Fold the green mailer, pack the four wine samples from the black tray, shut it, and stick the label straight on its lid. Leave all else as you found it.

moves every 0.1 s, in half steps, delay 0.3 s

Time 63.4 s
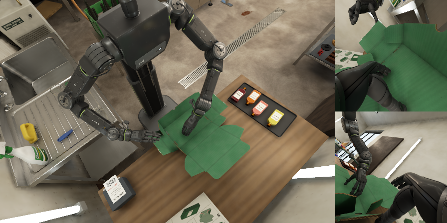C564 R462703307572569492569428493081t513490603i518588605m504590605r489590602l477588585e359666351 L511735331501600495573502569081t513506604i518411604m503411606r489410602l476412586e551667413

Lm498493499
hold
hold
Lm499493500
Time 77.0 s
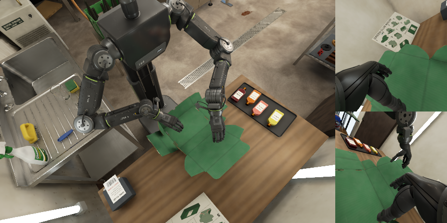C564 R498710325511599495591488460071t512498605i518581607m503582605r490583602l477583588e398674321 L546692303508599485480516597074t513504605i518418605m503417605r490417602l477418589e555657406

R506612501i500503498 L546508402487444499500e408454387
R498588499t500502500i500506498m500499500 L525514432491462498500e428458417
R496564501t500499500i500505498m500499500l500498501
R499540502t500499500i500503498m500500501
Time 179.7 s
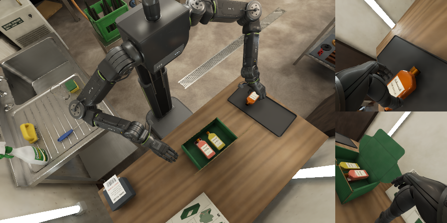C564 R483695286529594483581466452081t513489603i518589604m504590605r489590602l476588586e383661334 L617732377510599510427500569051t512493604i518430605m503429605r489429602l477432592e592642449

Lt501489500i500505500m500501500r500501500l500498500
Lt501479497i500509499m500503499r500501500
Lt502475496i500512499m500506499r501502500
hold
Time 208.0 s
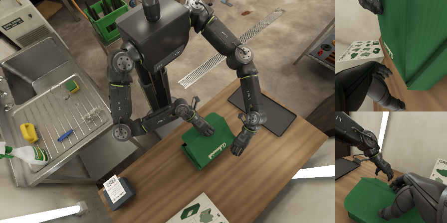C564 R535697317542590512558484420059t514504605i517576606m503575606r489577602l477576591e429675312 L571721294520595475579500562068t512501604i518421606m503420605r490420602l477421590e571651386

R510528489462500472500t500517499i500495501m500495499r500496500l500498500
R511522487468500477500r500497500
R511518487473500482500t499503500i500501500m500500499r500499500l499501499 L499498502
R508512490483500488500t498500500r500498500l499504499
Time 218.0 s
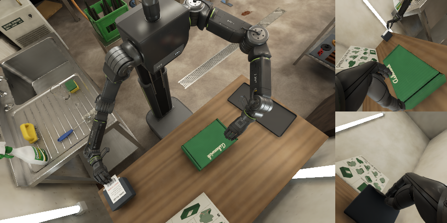C564 R403718255554547431529412463000t513532604i517542606m503543605r489541603l477540592e397683350 L563698312506600498581497559068t512501604i518421605m503420605r490420602l477421590e584635396

Re477482497
Re461468493
Re452460489
Re451454483
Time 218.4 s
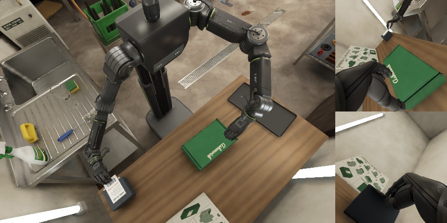C564 R403718255554547430529412463000t513532604i518543605m503543605r489541602l477540592e396682350 L563698312506600498581497559068t512501604i518421605m503420605r490420602l477421590e584635396

Re454452478
Re458450471
Re465450465
Re470450460
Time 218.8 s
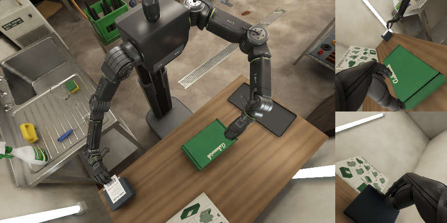C564 R403718255554547430529412464000t513532604i518542605m503543605r489541602l477540592e389676349 L563698312506600498581497559068t512501604i518421605m503420605r490420602l477421590e584635396

Re475450457
Re480452451
Re485454448
R500498502e491454449
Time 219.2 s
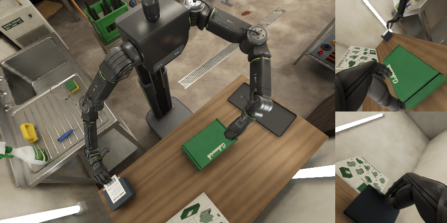C564 R403718255555547430529412463000t513532604i518542605m503543605r489541602l477540592e384668344 L563698312506600498581497559068t512501604i518421605m503420605r490420602l477421590e584635396

R503478497e484446459
R508456492e476436469
R511432487
R515418484r501496498
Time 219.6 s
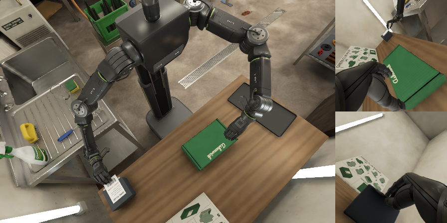C564 R403718255555547430529412463000t513532604i518542605m503543605r489541602l477540592e381661336 L563698312506600498581496559068t512501604i518421605m503420605r490420602l477421590e584635396

R515410484t501509497r501498500e473400467
R519406487
R539416501500500498500e473432507
R555424513e462478565
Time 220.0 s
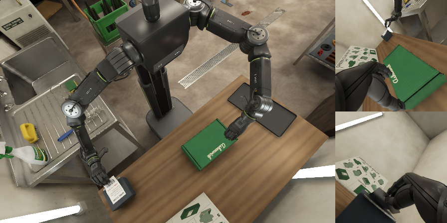C564 R404707252554548431529412463000t513533604i518542605m503543605r490538601l477540592e376648333 L563698311506600498581496559068t512501604i518421605m503420605r490420602l477421590e584635396

R576438531e461512594
R595452545e472528589
R619472555e488536567
R634488560498500500500e498548552
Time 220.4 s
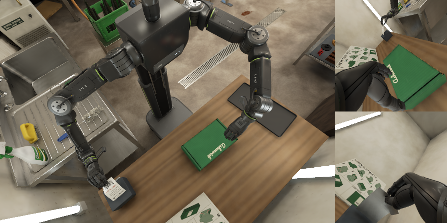C564 R412696253554548431529412462000t513533604i518542605m503543605r490538602l477540592e371640338 L563698311506600498581496559068t512501604i518421605m503420605r490420602l477421590e585635396

R643494562e507558544
R645496563e516570541
R646496567e527582541
R646498567e537594542
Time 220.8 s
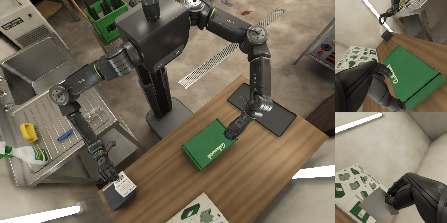C564 R431693261553548430529412462000t513533604i518542605m503543605r490538602l477540592e370646348 L563698312506600498581497559068t512501604i518421605m503420605r490420602l477421590e584635396

R646498567500500500500e550604545 L496506499
R648498565 L487520491
R648498565 L483528488
R650496564
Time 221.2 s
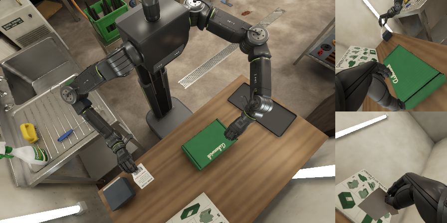C564 R450693269553548430529412462000t513533604i518542605m503543605r490538602l477540592e374660355 L563698312506600498581496559068t512501604i518421605m503420605r490420602l477421590e584635396

R650496566
R653494568 L498502500
R653494568498498499500e651598576
R654494567e644578559
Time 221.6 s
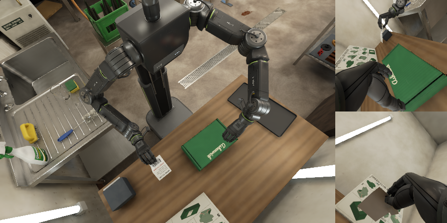C564 R472693278552548429529412462000t513533604i518542605m503543605r490538602l477540592e388678366 L561702310506600498581496559068t512501604i518421605m503420605r490420602l477421590e582637394

R654494565e625556529
R654494565500498498500e602542496
R652498564e586532464
R650502564e579528444
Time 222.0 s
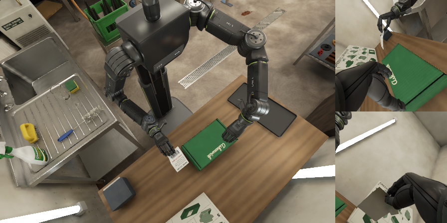C564 R495693287552547429529412462000t513533604i518542605m503543605r490538602l477540592e410692376 L561702310506600498581497559068t512501604i518421605m503420605r490420602l477421590e582637393

R638504561e574522432
R618504553e563516431
R584504541e547510441
R549502525
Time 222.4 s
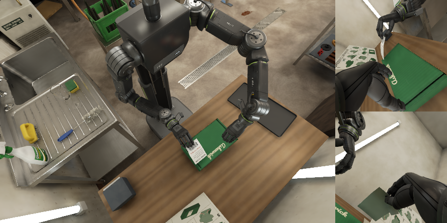C564 R520693298552547429528412462000t513533604i518542605m503543605r490538602l477540592e423696370 L561702310506600498581497559068t512501604i518421605m503420605r490420602l477421590e582637393

hold
hold
hold
hold
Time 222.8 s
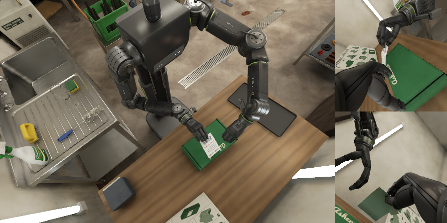C564 R531694302553547429528412462000t513533604i518542605m503543605r490538602l477540592e428697363 L561702310506600498581497559068t512501604i518421605m503420605r490420602l477421590e582637394

R497518503499500502500e494498485
R493534504499502502500e491496482
R488548509497502503500 L494502499
R486550512 L488508495
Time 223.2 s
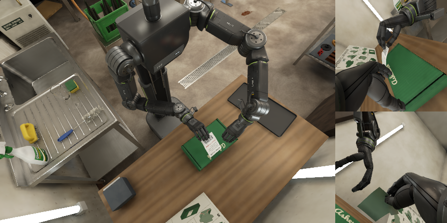C564 R531694302553547429528412462000t513533604i518542605m503543605r490538602l477540592e428697363 L561702310506600498581497559068t512501604i518421605m503420605r490420602l477421590e582637394

R484550518 L483512490
R483552523 L479516489
R481556525 L476518487
R481558523 L476520487
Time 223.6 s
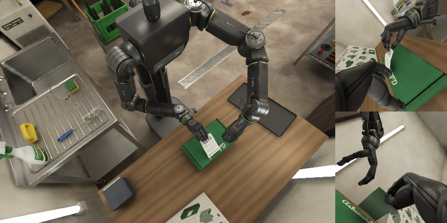C564 R530702304552547428529412464000t513533604i518542605m503543605r490538602l477540592e426697360 L560703309506600498581497559068t512501604i518421605m503420605r490420602l477421590e582638393

R486550518 L481516488
R491538513 L485512491
R496522507
hold
